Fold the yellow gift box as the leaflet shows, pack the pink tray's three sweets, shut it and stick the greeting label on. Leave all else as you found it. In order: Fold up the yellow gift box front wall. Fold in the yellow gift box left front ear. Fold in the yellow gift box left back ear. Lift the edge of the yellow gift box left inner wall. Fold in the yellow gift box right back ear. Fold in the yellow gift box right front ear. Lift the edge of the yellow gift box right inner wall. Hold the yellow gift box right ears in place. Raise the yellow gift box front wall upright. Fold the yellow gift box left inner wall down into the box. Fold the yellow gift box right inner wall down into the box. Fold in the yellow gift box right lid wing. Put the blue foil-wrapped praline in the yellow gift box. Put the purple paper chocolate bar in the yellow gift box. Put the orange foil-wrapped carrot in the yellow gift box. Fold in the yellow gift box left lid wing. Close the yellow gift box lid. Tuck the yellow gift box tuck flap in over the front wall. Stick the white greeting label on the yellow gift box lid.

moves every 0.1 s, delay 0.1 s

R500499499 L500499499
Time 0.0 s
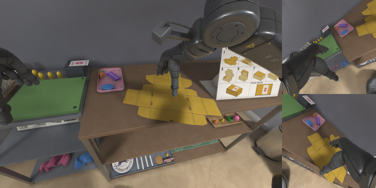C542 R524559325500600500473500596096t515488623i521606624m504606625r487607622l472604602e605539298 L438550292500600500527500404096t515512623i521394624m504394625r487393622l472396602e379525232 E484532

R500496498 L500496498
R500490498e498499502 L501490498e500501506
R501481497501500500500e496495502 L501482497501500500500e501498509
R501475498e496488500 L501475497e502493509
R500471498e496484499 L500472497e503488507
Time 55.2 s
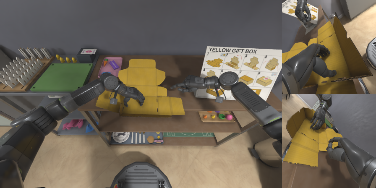C550 R560631358468591527412461528000t533578595i529610621m505540564r490538558l478537555e619595267 L490644342501600501401501486068t515495624i521411626m504412625r488411622l473409609e407599291 E500549

R508542532507505508500e472524514
R500539527505503505500 Li500501500m500498501
R492531520503502502500 Lt500491500i500504500m499500500
R483523514 Lt500486499i500507500m500502500
R481510506500501499500 Lt500484499i500507500
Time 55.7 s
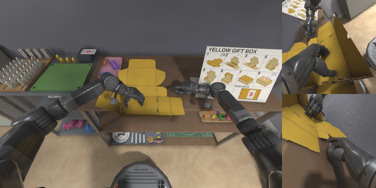C550 R561650370460585536419450529000t533578595i529610621m505540564r490538558l478537555e605606274 L490644342500600501401500486070t515496625i520410625m504413625r488411622l473409609e407599291 E500549

R484493496499500497500 Lt500485500
R489480488498500495500 Lt500490500m500501500
R489475484497498492500i501501500 Lt500495500i501504500m499500500
R486476485496497488500 Lt500498500i501503500
R481476487495495485500i503503499 Lt500499501i501501501m500498501
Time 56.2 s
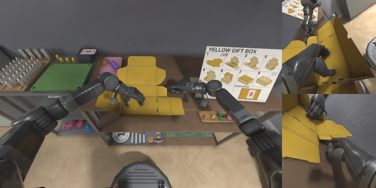C550 R555644367467588533415457530000t533578595i526607622m505540564r490538558l478537555e607605273 L490644342500600501401500486063t515491624i520413625m504414624r488411622l473409609e407599291 E500549

R477479490493495482500i504504498 Lt500500501m500498501
R475482494493495481500e501474523
R475484500493495482500i502503499e492476529 Lt500502500
R473490504492495484500
R471497507492495487500 Li500500499
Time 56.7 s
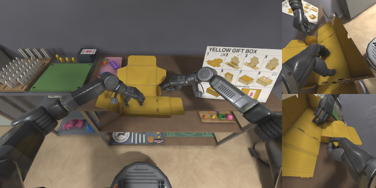C550 R545636363492597522404487526000t533578595i530610621m505540564r490538558l478537555e610593281 L490644342500600501401500486063t516491624i521413626m504414625r488411622l473409609e407599291 E500549

R471504510493495491500 Lm500498500
R474512511495496494500i500502499
R478518511
R485519508 Li500500501
R493511504i499500500
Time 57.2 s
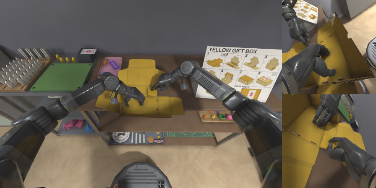C550 R534640367503599513402500520000t533578595i530611621m505540564r490538558l478537555e597591293 L490644342500600501401500486063t516491624i521412625m504413624r488411622l473409609e408599291 E500549

R498504502
Lt499503500
Ri499499500
R500499499i499499501
R498488491499500500500i499498501
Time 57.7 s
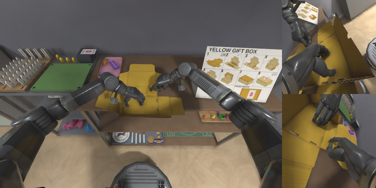C550 R533642368503599513402500520000t533578595i529611621m505540564r490538558l478537555e595592294 L490644342501600501401501486064t515491624i521413626m504413625r488411622l473409609e408599291 E500549

R497474481497500500500
R500460476493499501500
R505453475489498502500
R518462471490500504500e526484489
R531477465494504504500
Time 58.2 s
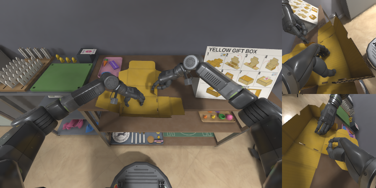C550 R533626358501600504402500519000t533578595i528609622m505540564r490538558l478537555e600588293 L490644342501600500401501486064t515491624i521413626m504413625r488411622l473409609e408599291 E500549

R542492461498507504500
R544496460500508504500
R544500459500509504500
R541501459500510504500
R535510457501512504500
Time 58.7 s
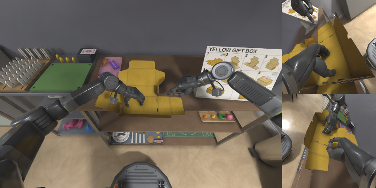C550 R553623338494600502405493531000t533578595i528609622m505540564r490538558l478537555e621584272 L490644342501600501401501486064t515492624i521413626m504413625r488411622l473409609e407599291 E500549

R526521455502515505500
R514531455502517505500
R505537458503519505500
R497536464503517505500
R494532470502513504500
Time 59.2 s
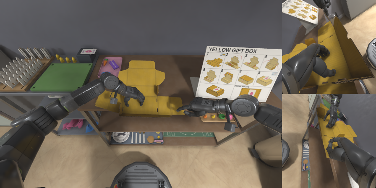C550 R563636317487599509419484556000t533578595i528609622m505540564r490538558l478537555e635572245 L490644342501600501401501486064t515491624i520413626m504412625r488411622l473409609e407599291 E500549

R491528475502510503500
R481526482501507502500
R470522490
R469508504
R477494515499500499500
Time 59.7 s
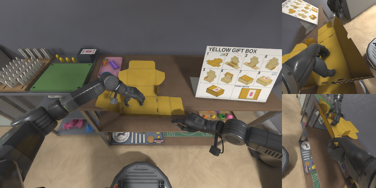C550 R554648307484598513427479565000t533578595i528609622m505540564r490538558l478537555e636575240 L490644342501600501401501486064t515491624i520413626m504412625r488411622l473409609e407599291 E500549

R488484523498498497500
R496481526496496495500
R498481528494493493500i500501500
R495481528493490491500
R489483526494487491500i500501499
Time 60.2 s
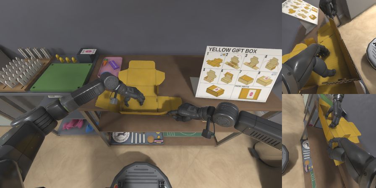C550 R550641317491599506422489561000t533578595i529609622m505540564r490538558l478537555e632582249 L490644342501600501401501486064t515491624i520413626m504412625r488411622l473409609e407599291 E500549

R484485524495484492500i500502499
R479490520497481495500
R475493516499479498500i501504498
R472500509500480500500
R471506503500481500500
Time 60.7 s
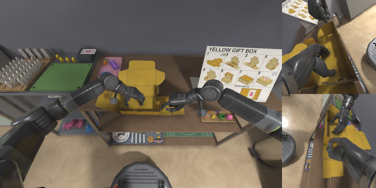C550 R542635326500600500406500535000t533578595i528607622m505540564r490538558l478537555e622589267 L490644342501600501401501486064t515491624i520413626m504412625r488411622l473409609e407599291 E500549

R473513496500483500500
R478517492500486500500
R487513493500492500500
hold
hold
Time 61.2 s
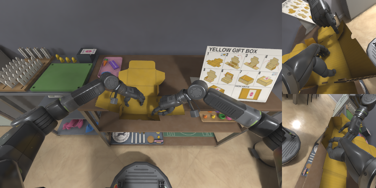C550 R532641324499600500401499513000t533578595i528611621m505540564r490538558l478537555e615594274 L490644342501600501401501486064t515491624i520413626m504412625r488411622l473409609e407599291 E500549

hold
R498488512500500500500i502501500
R499475524500501501500i502500500
R508461529501503505500i501500501
R521459523501507508500i500499501
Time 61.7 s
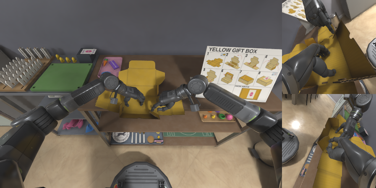C550 R532635330498600500401498513000t533578595i530611621m505540564r490538558l478537555e613593277 L490644342501600501401501486064t515491624i520413626m504412625r488411622l473409609e407599291 E500549

R539468513502512509500i499499501
R552482502502515509500
R558496494503517508500i499499500
R557503490503518508500
R551514484504517510500
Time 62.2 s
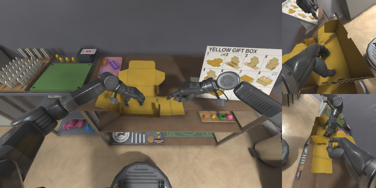C550 R553624333484598507408482535000t533578595i529610622m505540564r490538558l478537555e626586264 L490644342501600501401501486064t515492624i520413626m504412625r488411622l473409609e407599291 E500549

R545522479506515511500
R536528477506513510500
R527528479506511509500
R522528481506509509500
R520529483505508508500
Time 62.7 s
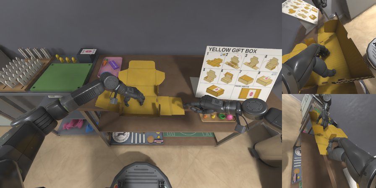C550 R572635323470593521423463552000t533578595i529610621m505540564r490538558l478537555e636573239 L490644342501600501401501486064t515492624i520413626m504412625r488411622l473409609e407599291 E500549

R519529484504508507500
R517530485504508506500e496519474
R511538489504506505500e488542473
R503549494503504503500e479560477
R491547504e475561490
